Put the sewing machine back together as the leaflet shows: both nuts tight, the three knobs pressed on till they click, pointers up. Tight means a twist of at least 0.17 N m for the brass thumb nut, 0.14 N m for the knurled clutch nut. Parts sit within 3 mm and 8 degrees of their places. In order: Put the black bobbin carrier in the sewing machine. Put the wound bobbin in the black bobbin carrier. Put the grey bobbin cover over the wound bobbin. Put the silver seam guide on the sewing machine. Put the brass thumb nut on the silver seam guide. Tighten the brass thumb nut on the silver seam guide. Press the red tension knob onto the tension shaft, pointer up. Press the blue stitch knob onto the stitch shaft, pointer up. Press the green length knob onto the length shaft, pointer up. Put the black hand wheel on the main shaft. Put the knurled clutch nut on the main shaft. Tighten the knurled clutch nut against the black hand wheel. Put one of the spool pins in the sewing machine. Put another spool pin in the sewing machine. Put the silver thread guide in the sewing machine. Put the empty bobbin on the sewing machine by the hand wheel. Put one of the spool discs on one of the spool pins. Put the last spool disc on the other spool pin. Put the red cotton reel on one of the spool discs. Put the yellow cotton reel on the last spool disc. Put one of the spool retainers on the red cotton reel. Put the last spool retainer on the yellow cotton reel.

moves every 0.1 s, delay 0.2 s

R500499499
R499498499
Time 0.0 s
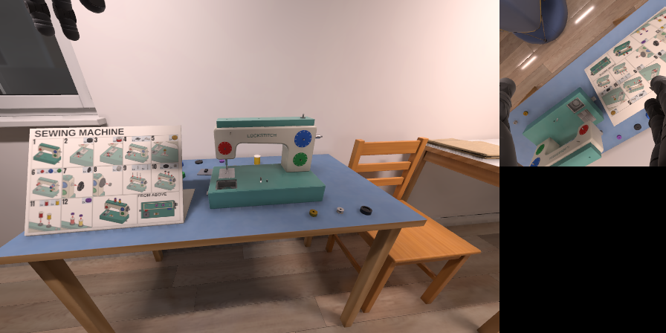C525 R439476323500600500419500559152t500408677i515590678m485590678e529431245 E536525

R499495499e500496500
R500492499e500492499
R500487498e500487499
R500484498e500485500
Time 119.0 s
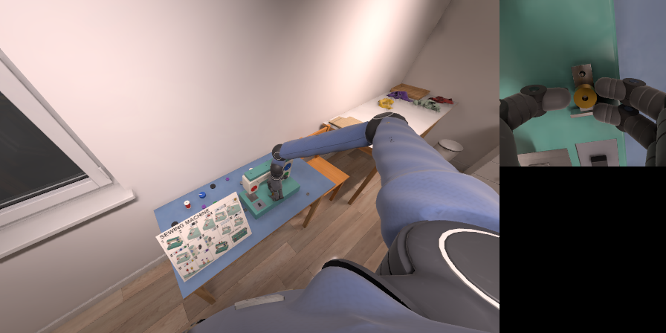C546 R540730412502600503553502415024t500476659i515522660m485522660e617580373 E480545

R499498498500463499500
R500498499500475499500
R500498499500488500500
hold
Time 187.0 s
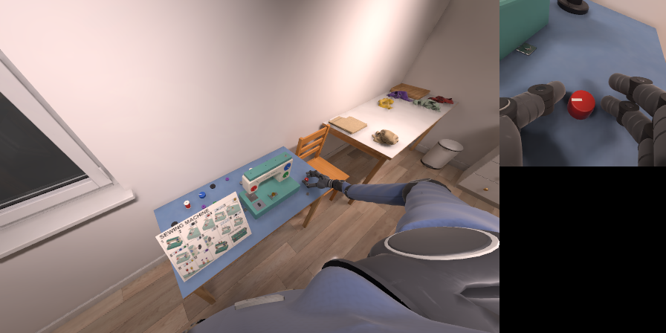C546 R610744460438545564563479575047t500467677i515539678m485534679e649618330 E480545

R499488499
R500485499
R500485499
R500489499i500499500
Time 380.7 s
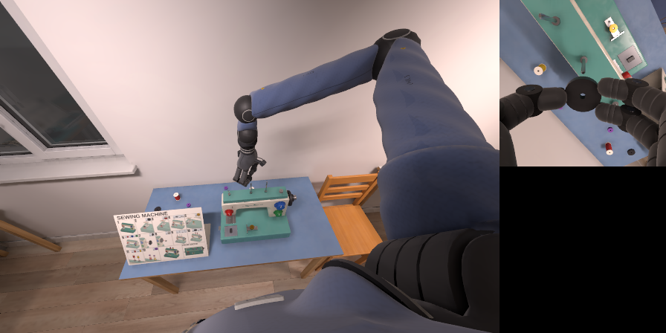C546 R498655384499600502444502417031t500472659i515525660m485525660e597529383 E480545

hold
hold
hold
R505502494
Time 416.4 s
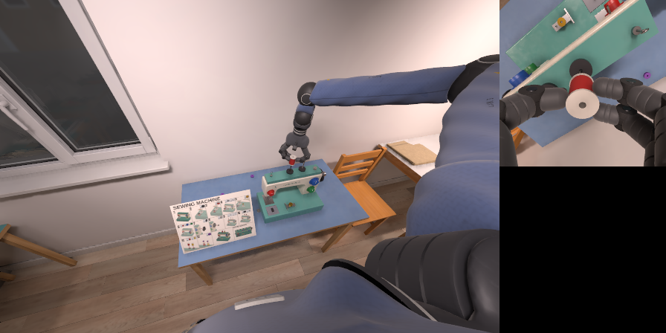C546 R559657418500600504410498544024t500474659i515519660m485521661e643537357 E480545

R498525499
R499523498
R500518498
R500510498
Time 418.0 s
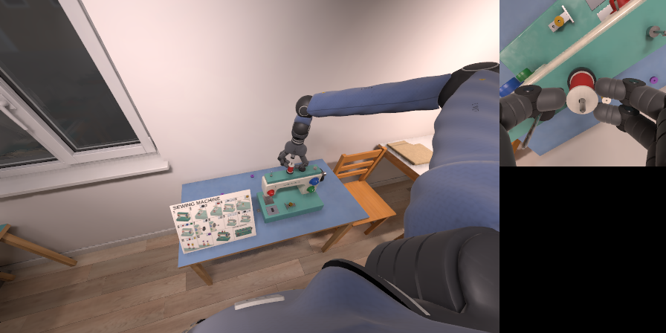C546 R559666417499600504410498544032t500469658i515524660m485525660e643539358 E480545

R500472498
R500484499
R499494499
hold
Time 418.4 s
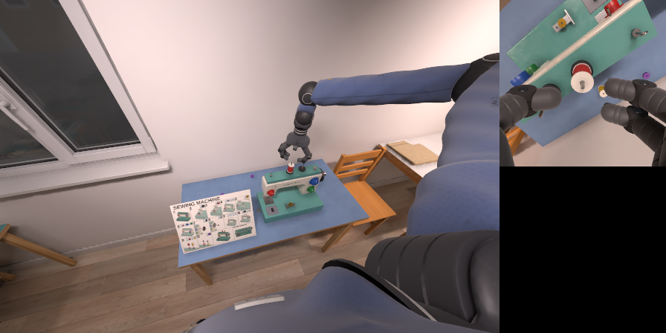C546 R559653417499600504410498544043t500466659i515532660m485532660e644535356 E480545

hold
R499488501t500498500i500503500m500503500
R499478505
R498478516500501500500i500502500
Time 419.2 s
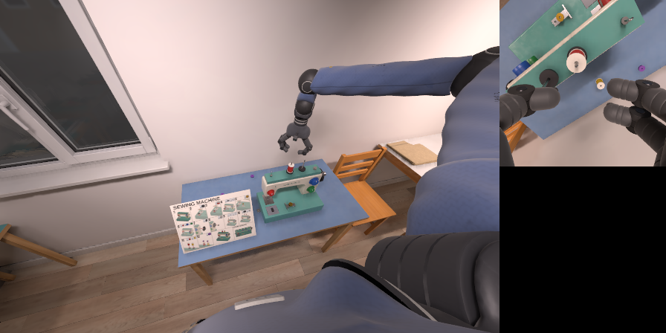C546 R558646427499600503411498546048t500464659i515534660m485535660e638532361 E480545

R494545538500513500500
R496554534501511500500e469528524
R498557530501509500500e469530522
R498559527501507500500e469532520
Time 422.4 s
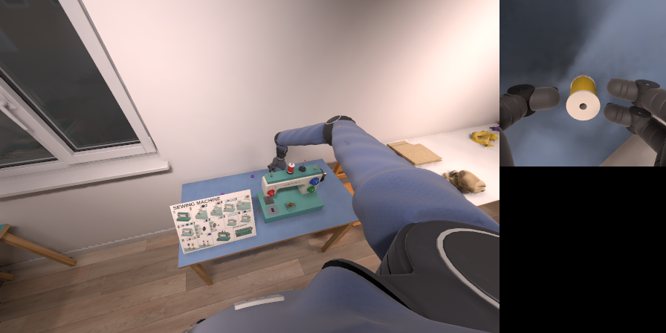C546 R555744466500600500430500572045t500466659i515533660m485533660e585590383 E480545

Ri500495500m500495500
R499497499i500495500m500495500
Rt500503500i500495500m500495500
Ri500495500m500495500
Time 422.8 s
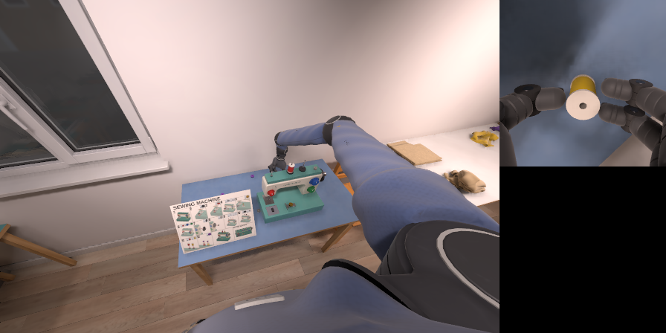C546 R555744466500600500430500572033t500472659i515527660m485527660e585590383 E480545

Rt500503500i500495500m500495500
Rt500498500i500495500m500501500
Ri500495500m500501500
Rt500501499i500500499m500499499
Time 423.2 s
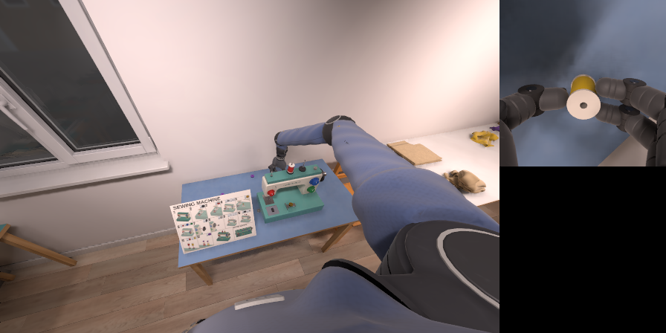C546 R555743467500600500430500572026t500474659i515521660m485523660e585590383 E480545

Rt500505498i500500499m500496499
R500497498i500500499
R500496498
R500494499i500498499
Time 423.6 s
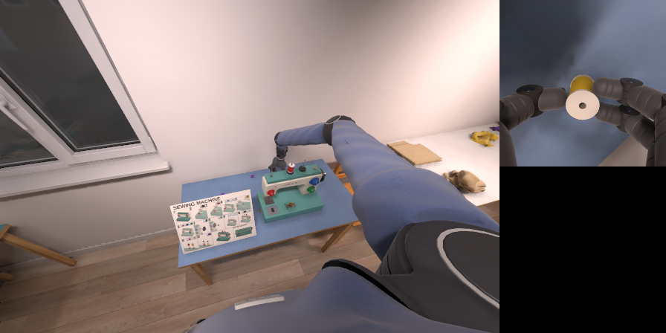C546 R555743466500600500430500572026t500474658i515520660m485523660e585590383 E480545

R499492499m500496498
R499489498
R500488498t500504499i500497499m500495498e497496502
R501488498e497496502
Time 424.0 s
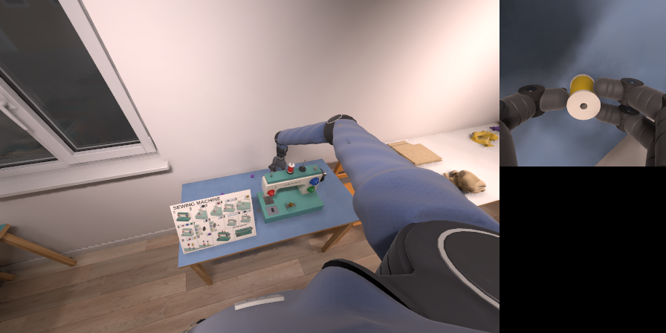C546 R555741467500600500430500572025t500474658i515520659m485523660e587588383 E480545

R500489499e496498501
hold
R500497498t500505498
Ri500497499
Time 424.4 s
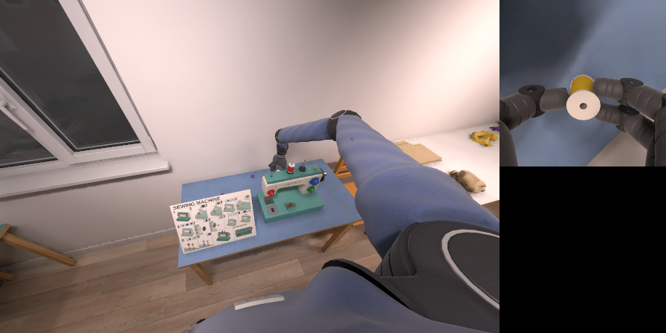C546 R555737467500600500430500572025t500474658i515519660m485523660e588584384 E480545

Rm500495498
R499496499
R500487498
R500476498m500494498
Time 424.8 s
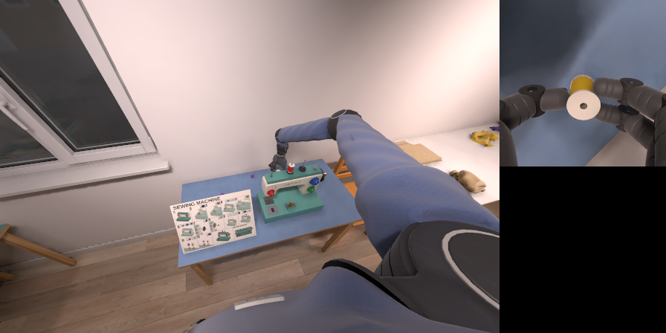C546 R555737466500600500430500572024t500474658i515519660m485523660e588584384 E480545

R501463497i500496499
R501453495t500505498e515472500
R503444493e519465498
R504438491e523465495
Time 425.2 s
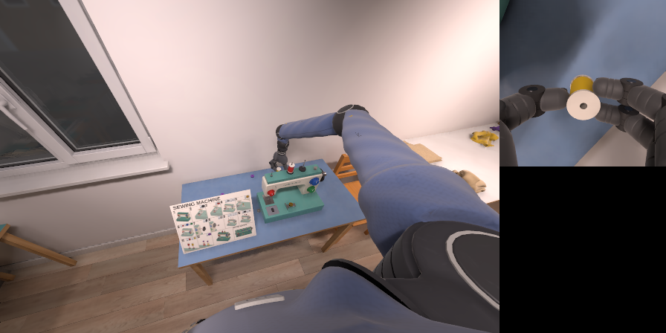C546 R555726466500600501431500572024t500474658i515519660m485523660e596574383 E480545

R506436489499499500500e524465493
R507435488e522464493
R507436486499498500500
R508437483
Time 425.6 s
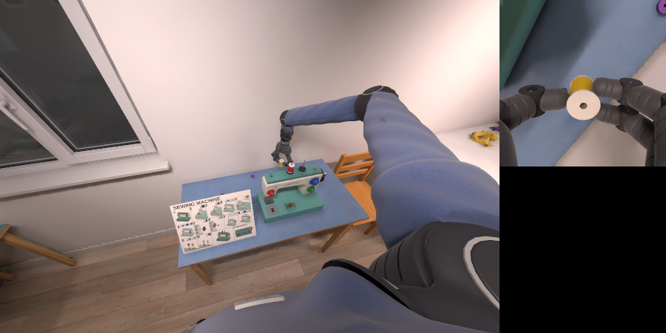C546 R557700462500600501430499571024t500474658i515519660m485522660e609556380 E480545

R510437480498498500500
R512438478498497500500e524472485
R514441475499497500500e526472482
R516443471499496500500e529477479
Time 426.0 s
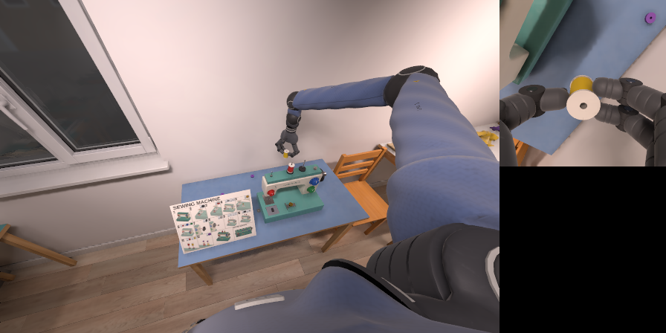C546 R561674455499600501428499569024t500474658i515519660m485522660e623543372 E480545

R519446467499495500500e531481476
R522451465499495500500e533484473
R524464464499495499500
R524477464499495499500
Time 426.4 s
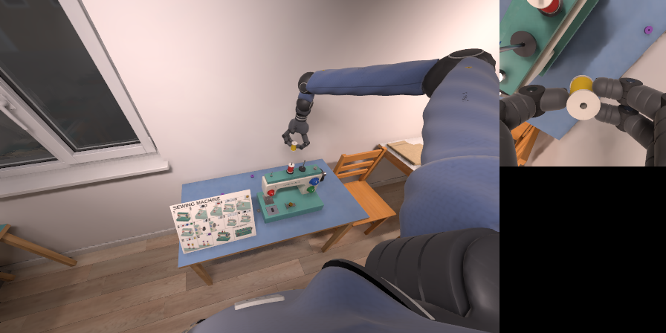C546 R569650443499600502424497564024t500474658i515519660m485522660e639533360 E480545

R522495467498496500500
R519507472
R512515482499499500500
R505516490
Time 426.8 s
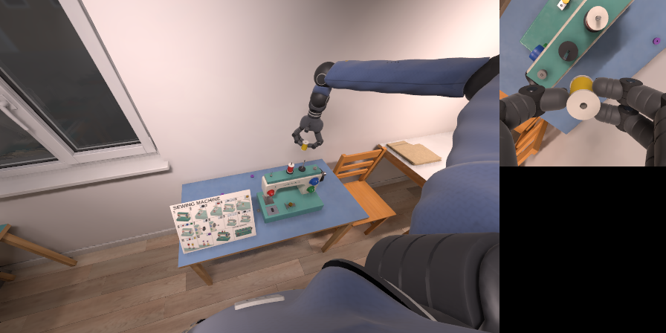C546 R578644429498600502420498559024t500474658i515519660m485522660e651536349 E480545

R501510495
R499502498
hold
hold
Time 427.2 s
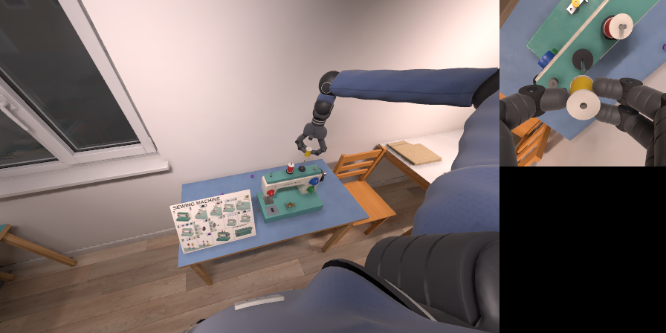C546 R581650426498600501419498559024t500474658i515519660m485522660e653538348 E480545

R496502492e501499499
R492507486
R493509487
R495510492500500501500
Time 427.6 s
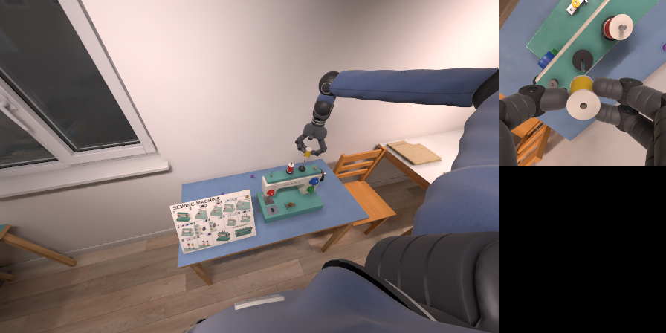C546 R580651424498600501419498559024t500474658i515519660m485522660e653537348 E480545

R497508496
R499504498
R499502498
R499502498
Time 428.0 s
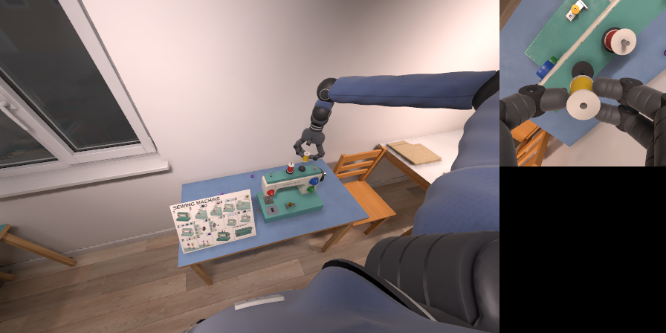C546 R578655422498600501419497559024t500474658i515519660m485522660e653539348 E480545

R499501498
hold
hold
hold
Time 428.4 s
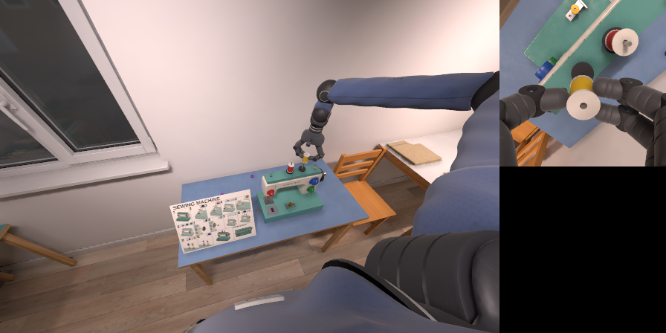C546 R578656421498600501419497559024t500474658i515519660m485522660e653539348 E480545

R499509499
R499520499
R500526499
R500526499e496507505
R499523498
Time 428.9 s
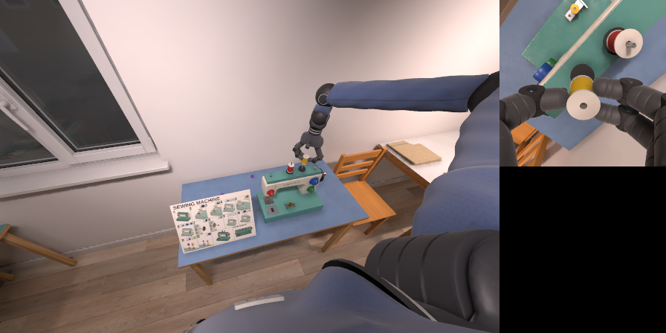C546 R578662422498600501419498559024t500474658i515519660m485522660e652542350 E480545

R499518497
R500509497t500504499i500496497m500493497
hold
R500501498
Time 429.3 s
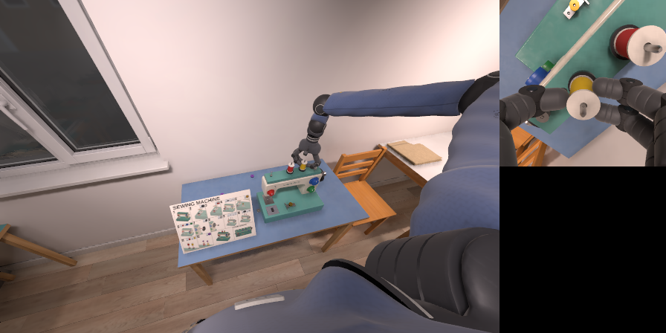C546 R578672421498600501419498559024t500475658i515519660m485523660e651544351 E480545

hold
Rt500503500i500497499m500495498
R499499498t500501500i500499500m500498500
R500498498t500499500i500501500m500501500
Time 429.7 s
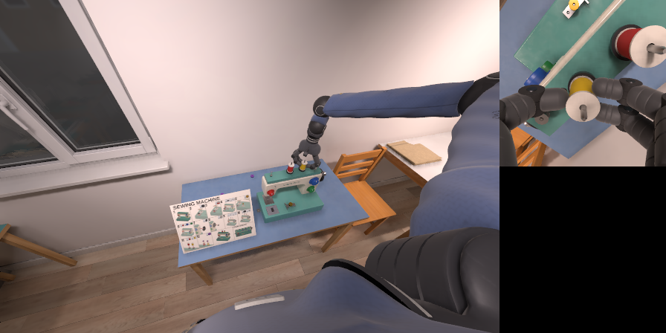C546 R578672422497600501419497559024t500474658i515519659m485522660e651544351 E480545

R500498498t500498500i500502500m500502500
R499496498t500497500i500504500m500504500
R499488498t500495500i500505500m500504500
R499478498t500493500i500511500m500508500
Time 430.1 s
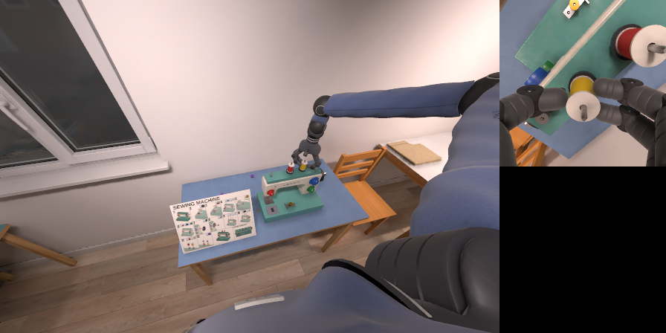C546 R578671421498600501419497559028t500472658i515521659m485525660e651544350 E480545

R500468498t500496500m500506500
R500463498e504490495
R500465498e501487497
R500472499e501492498
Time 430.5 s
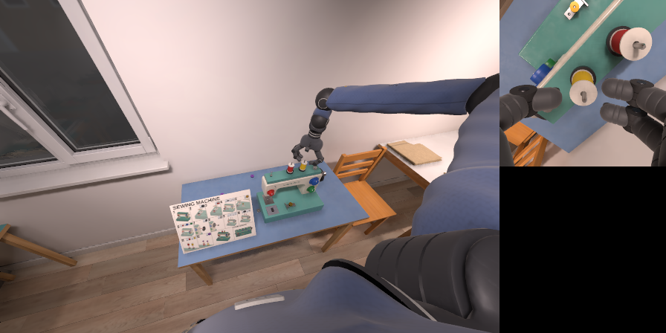C546 R579660421497600502419497559042t500466658i515531659m485532660e654541348 E480545

R500484499e499496500
Re499499501
R499498499
hold
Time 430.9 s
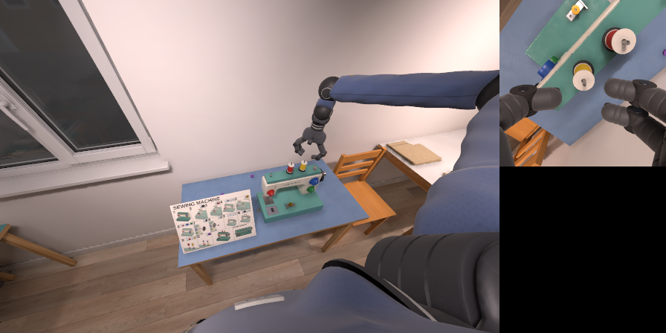C546 R579653422497600502419497559043t500466658i515531659m485532660e654538347 E480545

R498497498t500501500i500498500m500498500
R493489498t500502500
R486482498t500502500m500498500
R471480499500499500500t500504500i500500501
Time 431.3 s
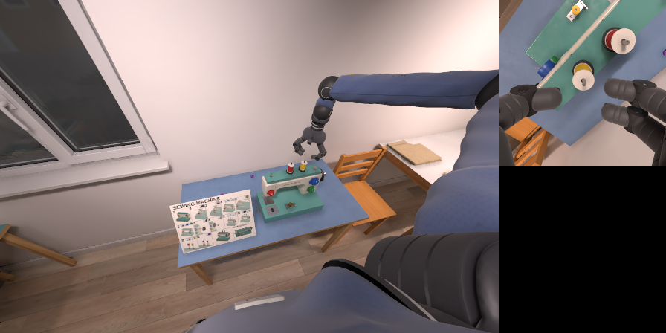C546 R578651421497600501419497559041t500467658i515530659m485531660e654538347 E480545

R457483499t500500501
R444489500500498499500t500500501e467487529
R438495500500497499500t500499500i500499500e461487532
R435501501500496500500e455491534
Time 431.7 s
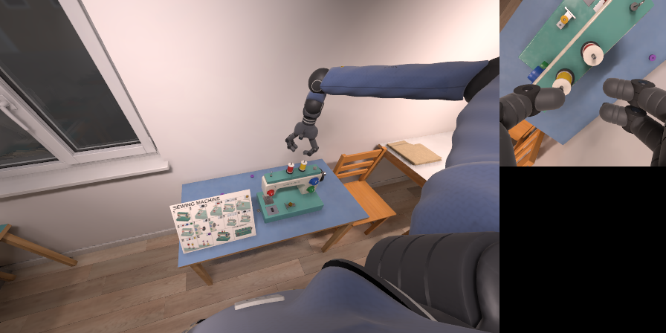C546 R561645422498600501418497558039t500469659i515530660m485530660e644533356 E480545

R435508501500495500500
R439518501500494500500
R442527502500494500500e451510531
R446534503500493501500e452514528
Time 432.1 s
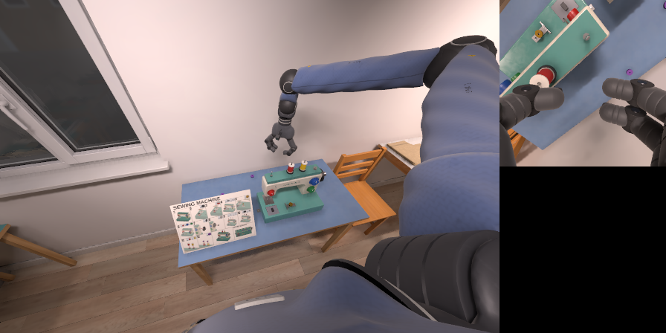C546 R534649423499600501414499552039t500469659i515529660m485530660e624531371 E480545

R450539502501493501500e454520525
R453543500501493500500e456522522
R454544500501493500500e455524520
R454545500501494500500e454527518
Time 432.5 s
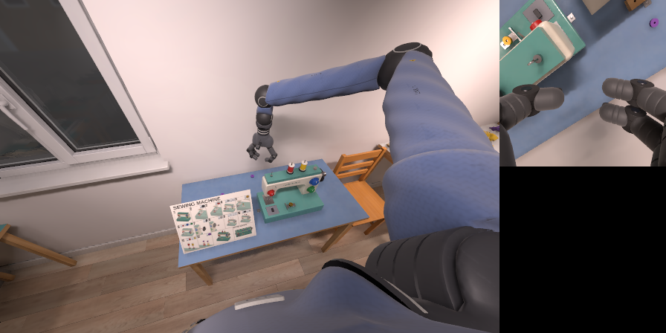C546 R512666424500600500410500543039t500469659i515529660m485530660e602537382 E480545

R455545499501495501500e455530515
R455546498501495501500e454531513
R455546498501495500500
R456546498501496500500
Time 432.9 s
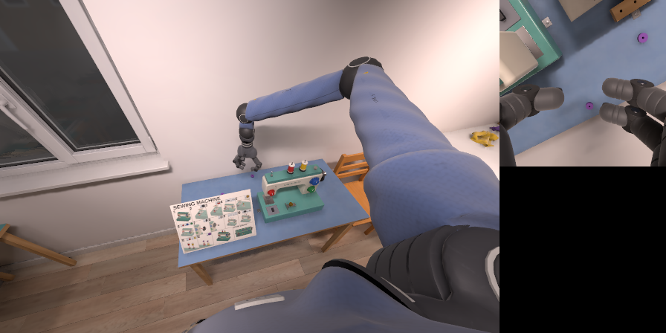C546 R493686424500600500406500535039t500469659i515529660m485530660e581548389 E480545

R457548498501496501500
R459547499501497501500e453535502
R459548500501497500500
R460549500
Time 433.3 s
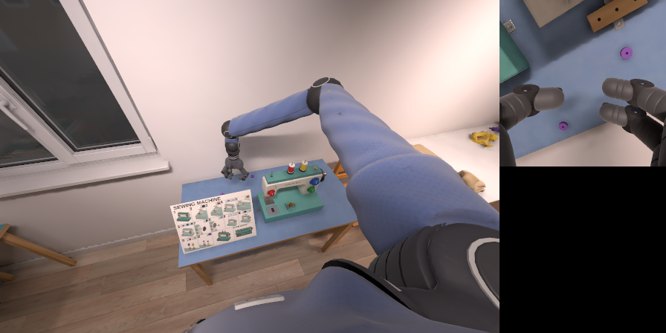C546 R474707424501600499404501530039t500469659i515529660m485530660e559563392 E480545

R462549500501499501500
R469545500e459537491
R475538500502499501500
R484528500
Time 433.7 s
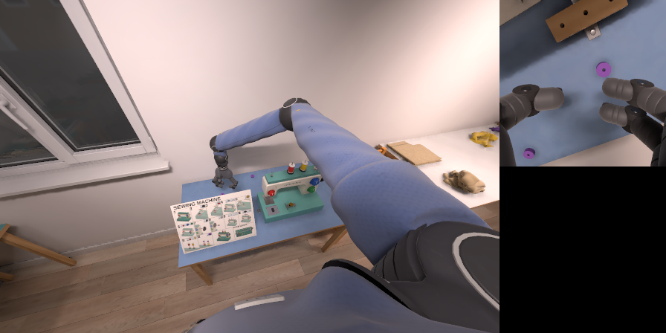C546 R458729424501600498404501528039t500469659i515529660m485530660e538579389 E480545

R492521500
R498510500
R500502499
hold
